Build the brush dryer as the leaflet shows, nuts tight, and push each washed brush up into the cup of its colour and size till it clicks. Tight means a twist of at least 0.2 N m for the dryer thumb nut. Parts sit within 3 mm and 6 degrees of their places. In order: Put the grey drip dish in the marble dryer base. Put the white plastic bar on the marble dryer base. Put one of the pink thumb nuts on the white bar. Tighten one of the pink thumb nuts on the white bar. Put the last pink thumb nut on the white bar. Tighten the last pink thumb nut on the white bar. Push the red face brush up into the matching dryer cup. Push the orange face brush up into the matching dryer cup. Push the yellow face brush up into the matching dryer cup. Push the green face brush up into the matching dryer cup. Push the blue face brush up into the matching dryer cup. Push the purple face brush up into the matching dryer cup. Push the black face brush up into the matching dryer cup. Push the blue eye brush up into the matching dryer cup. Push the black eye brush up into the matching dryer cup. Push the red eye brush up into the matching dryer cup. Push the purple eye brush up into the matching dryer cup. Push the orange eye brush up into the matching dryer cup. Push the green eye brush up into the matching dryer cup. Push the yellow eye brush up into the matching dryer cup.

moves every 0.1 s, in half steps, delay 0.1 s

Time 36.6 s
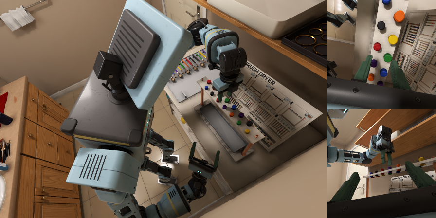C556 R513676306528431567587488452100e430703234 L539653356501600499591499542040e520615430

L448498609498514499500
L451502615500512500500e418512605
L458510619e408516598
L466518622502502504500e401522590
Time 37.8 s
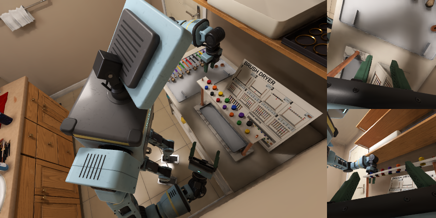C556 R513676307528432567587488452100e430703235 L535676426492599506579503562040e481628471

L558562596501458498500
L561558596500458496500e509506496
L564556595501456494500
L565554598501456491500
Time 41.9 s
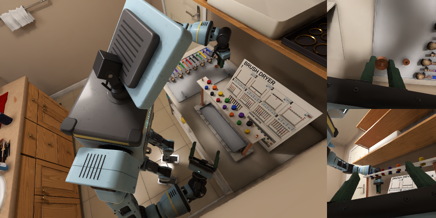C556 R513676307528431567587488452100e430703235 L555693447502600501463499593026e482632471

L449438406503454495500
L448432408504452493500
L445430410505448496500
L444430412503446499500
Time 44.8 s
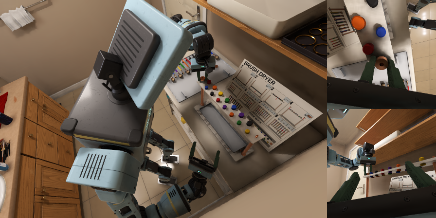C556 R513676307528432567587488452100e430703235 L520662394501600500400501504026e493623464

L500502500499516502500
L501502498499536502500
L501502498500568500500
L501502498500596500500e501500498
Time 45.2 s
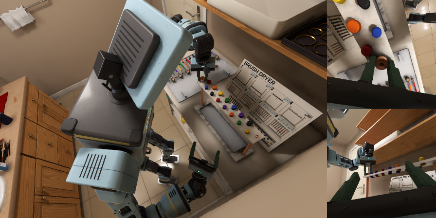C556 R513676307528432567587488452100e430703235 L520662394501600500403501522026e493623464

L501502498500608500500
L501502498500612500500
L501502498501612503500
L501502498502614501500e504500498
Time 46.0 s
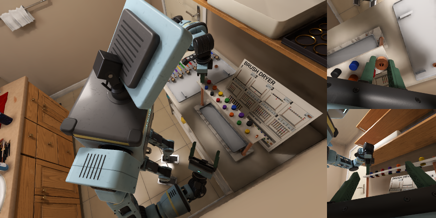C556 R513676307528432567587488452100e430703235 L521662394501600500528500596026e493625464

L501500498500612500500e501498498
L501500498500612500500
L501500498500612500500
L500500500502610501500
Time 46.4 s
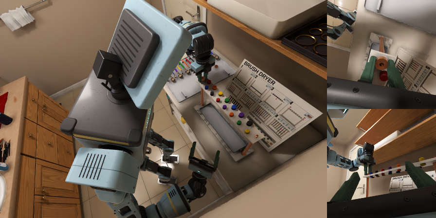C556 R513676307528432567587488452100e430703235 L521662394501600500590499543026e493625464

L500500500500612500500
L500500500500612500500
L500500500500612500500e501500498
L500500500500604500500
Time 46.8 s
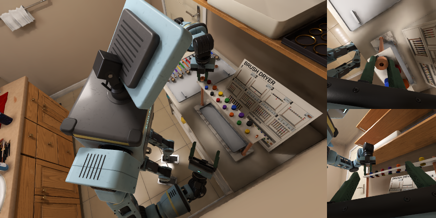C556 R513676307528432567587488452100e430703235 L520662394501600500592499462026e494627464

L500500500500566500500
hold
hold
hold
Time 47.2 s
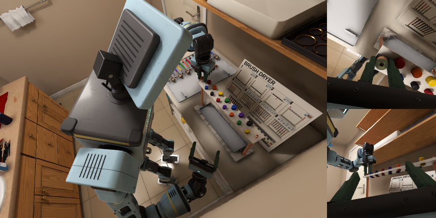C556 R513676307528432567587488452100e430703235 L520662394501600500571499429026e494627464

L501500498502500501515
L501500498502500501504
L500500500500500500500
hold
L500490500500490500500
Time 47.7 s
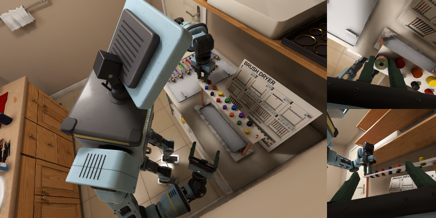C556 R513676307528432567587488452100e430703235 L520662394500600500570500429030e494627463

L500472500500476500500
L500468500500450500500
L500484500500416500500
L500496500500396500500e497488501
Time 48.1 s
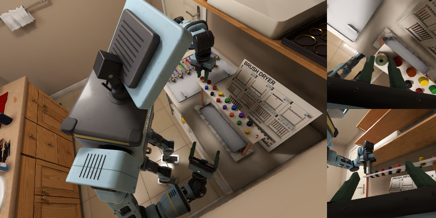C556 R513676307528432567587488452100e430703235 L520658394501600500583499444030e495625463

L500500500500390500500
L500500500500390500500
L500502500500390500500
L500500500500390500500
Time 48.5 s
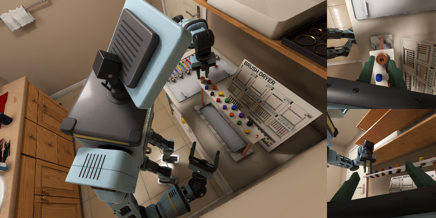C556 R513676307528432567587488452100e430703235 L520657394500600500598500521030e494624463

L500500500500390500500e496490502
L500500500500390500500
L500500500501388498500
L500500500500390500500
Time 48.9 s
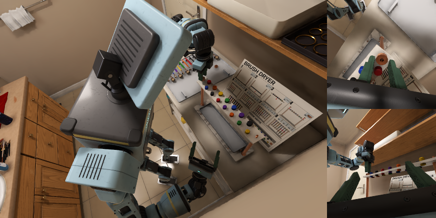C556 R513676307528432567587488452100e430703235 L520657394500600500551500586030e494622463

L500500500500390500500
L500500500500388500500e496490502
L500500500501390498500
L500500500501390498500
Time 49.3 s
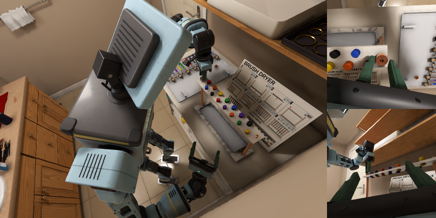C556 R513676307528432567587488452100e430703235 L520658394500600500471500596030e494621463

L500500500498390499500
L500500500498390499500
L500500500500388500500
L500500500500414500500e497490501
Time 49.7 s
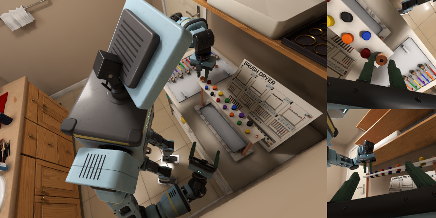C556 R513676307528432567587488452100e430703235 L520657394501600500410501543030e493621464

L500500500500458500500
hold
hold
hold
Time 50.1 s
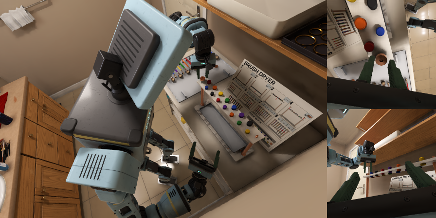C556 R513676307528432567587488452100e430703235 L520657394500600500400500505030e493619464

L502512501500492500500
L502524501500484500500
L502522501500482500500
L500514500500482500500
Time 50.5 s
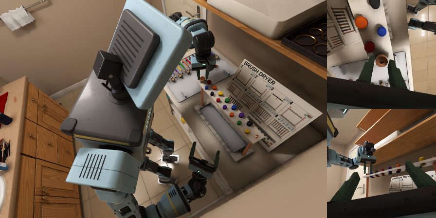C556 R513676307528432567587488452100e430703235 L521660394500600500400500499030e493620464

hold
L500502500500496500500
hold
L500500500500500500470
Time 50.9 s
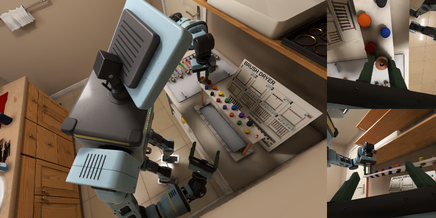C556 R513676307528432567587488452100e430703235 L521662394500600500400500491030e492621464

hold
hold
hold
L502500501501524498500
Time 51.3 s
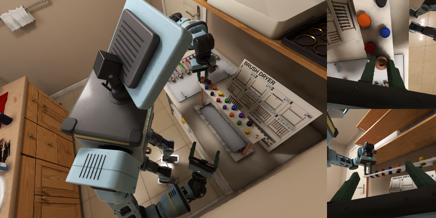C556 R513676307528432567587488452100e430703235 L520662394500600500400500491025e492621464

L502500501500568500500
L502500501500600500500
L502500501500612500500
L502500501500612500500e500500500
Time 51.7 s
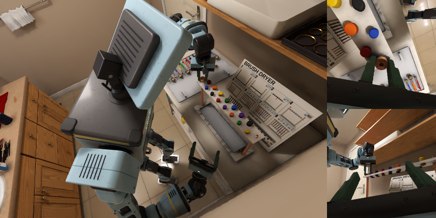C556 R513676307528432567587488452100e430703235 L520662394500600500406500534025e493622464

L503500499500612500500
L503500499500612500500
L503500499500612500500
L503500499500612500500e500500500
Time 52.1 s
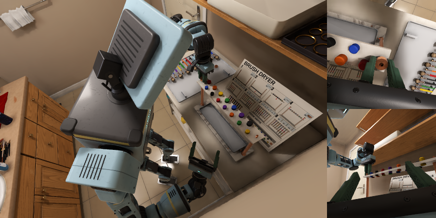C556 R513676307528432567587488452100e430703235 L520662394501600500462500592025e493623464

L503500499499612502500
L503500499500612500500
L503500499500612500500
L503500499500612500500
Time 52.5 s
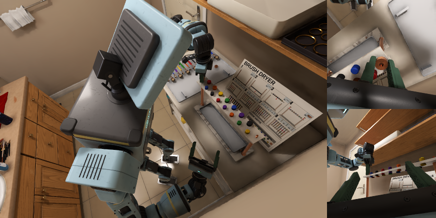C556 R513676307528432567587488452100e430703235 L520662394500600500542500591025e493624464

L503500499500614500500e501500498
L503500499500612500500
L501500498500612500500
L501500498500612500500
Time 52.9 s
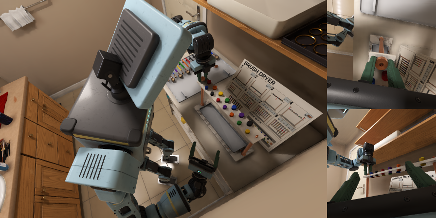C556 R513676307528432567587488452100e430703235 L520662394501600500596499530025e493624464

L501500498500612500500
L501500498500612500500e501498498
L501500498499612502500
L501500498499612502500
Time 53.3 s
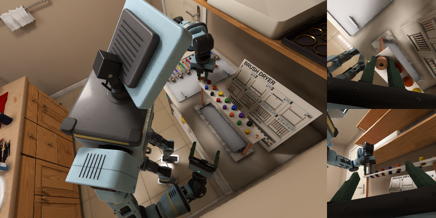C556 R513676307528432567587488452100e430703235 L521662394501600500586499449025e493625464

L501500498500610500500
L501500498500612500500
L501498498500612500500e501498498
L501498498500612500500
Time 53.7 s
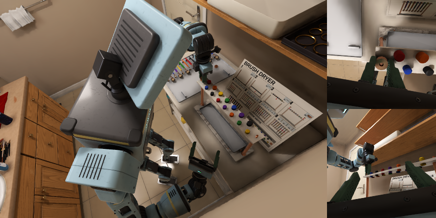C556 R513676307528432567587488452100e430703235 L521662394500600500520500402025e494627464

L501498498500612500500
L501498498500610500500
L500498500500612500500
L500498500500586500500
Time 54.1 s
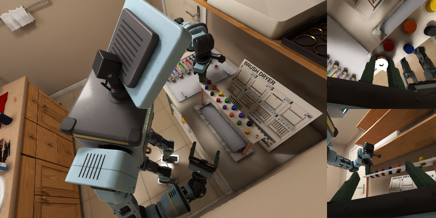C556 R513676307528432567587488452100e430703235 L521662394500600500441500419025e494628463

L500498500500542500500
hold
hold
hold
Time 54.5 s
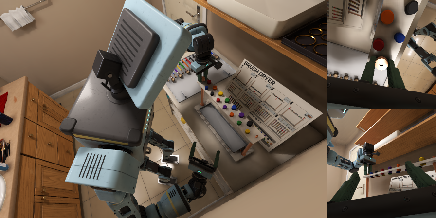C556 R513676307528432567587488452100e430703235 L521662394500600500415500448025e494628463

hold
hold
L500496500
hold
hold
L500496500500500500515
L500496500500500500505
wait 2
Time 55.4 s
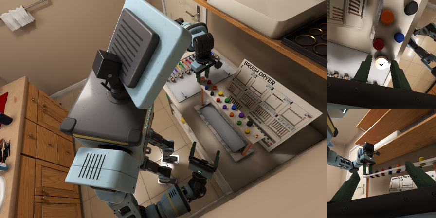C556 R513676307528432567587488452100e430703235 L521662394501600499415500448040e494628463

hold
hold
hold
hold
L500492500500492500500
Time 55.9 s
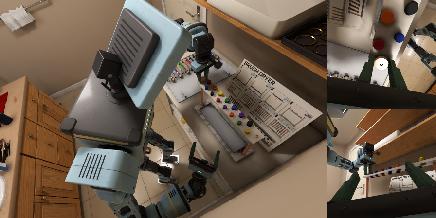C556 R513676307528432567587488452100e430703235 L521662394500600500415500448030e494628463

L500476500500476500500e504484498
L502472501501450498500e504480498
L500486500500420500500e501488498
L500496500500402500500e500494500
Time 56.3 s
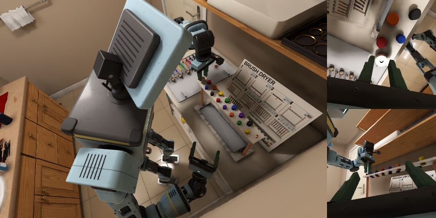C556 R513676307528432567587489452100e430703235 L521658394501600500426500432030e495626463

L500500500500396500500
L500500500500394500500
L500500500500394500500
L500500500500394500500e496490502
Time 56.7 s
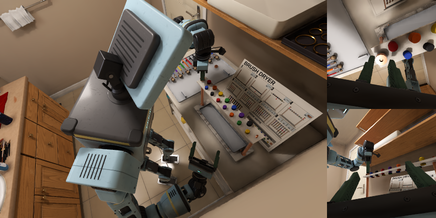C556 R513676307528432567587488452100e430703235 L521657394501600500493500400030e495625463

L500500500500396500500
L500500500500394500500
L500502500500394500500
L500500500500396500500
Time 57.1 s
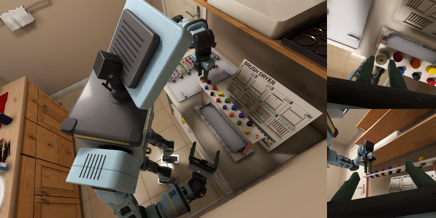C556 R513676307528432567587488452100e430703235 L521657394500600500566500425030e494624463

L500500500500396500500e497490501
L500500500500394500500
L500498500500394500500
L500500500500394500500
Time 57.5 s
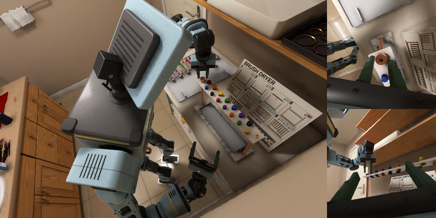C556 R513676307528432567587488452100e430703235 L521658394500600500600500494030e494622464

L500500500500394500500
L500500500500396500500e497492501
L500500500500394500500
L500500500500394500500
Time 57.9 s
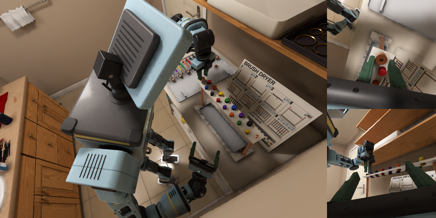C556 R513676307528432567587488452100e430703235 L521658394500600500574500567030e493622464

L500500500500394500500
L500500500500394500500e497492501
L500500500500396500500
L500500500500396500500
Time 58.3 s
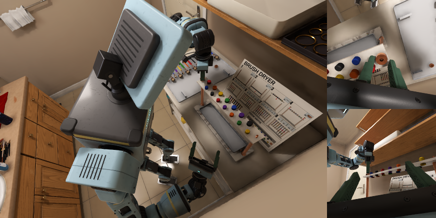C556 R513676307528432567587488452100e430703235 L521658394500600500504500600030e493620464

L500500500500394500500
L500500500501394498500e497490501
L500500500501394498500
L500500500500394500500
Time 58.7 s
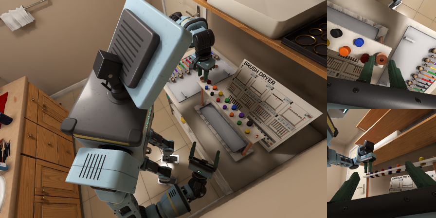C556 R513676307528432567587488452100e430703235 L521658394501600500433500574030e493619464

L500500500500396500500
L500500500500418500500
L500500500500460500500
hold
